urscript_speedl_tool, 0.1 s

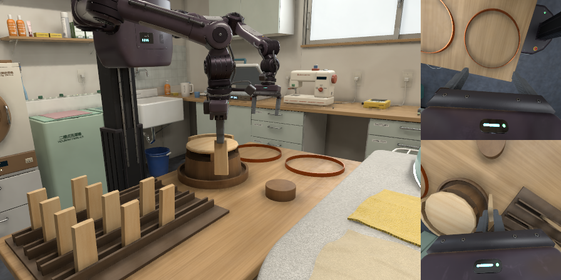R 24 221 842, 1 99 11, -11 11 -99, 11. L 239 230 1316, -12 98 -17, -84 0 55, 100. Base. Camera 401, -1 26 97, 100 3 0

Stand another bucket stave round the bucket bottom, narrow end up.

speedl(in_tool([0.208, -0.187, 0.022, 0.00, 0.11, 1.01]), a=5) # right
rq_move(255) # right
speedl(in_tool([0.000, 0.000, 0.000, 0.00, 0.00, 0.00]), a=5) # left
rq_move(22) # left
set_base([0.000, 0.000, 0.00])
